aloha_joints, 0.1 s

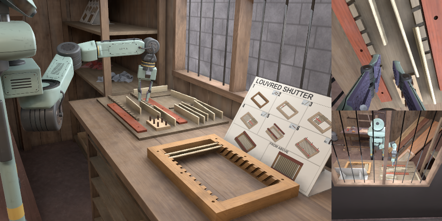R joints -67 113 93 77 -112 -101 -78, 712 275 112, -14 5 -99, 92 -37 -15, 23. Torso joints 618. Base. Camera 121 -1072 541, 44 84 -32, 89 -46 1
[-1.175, 1.977, 1.622, 1.348, -1.952, -1.757, -1.358, 0.19, 0.618, 0.000, 0.000, 0.000]

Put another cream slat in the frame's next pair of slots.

[-1.217, 1.947, 1.632, 1.204, -1.922, -1.724, -1.326, 0.19, 0.617, 0.000, 0.000, 0.000]
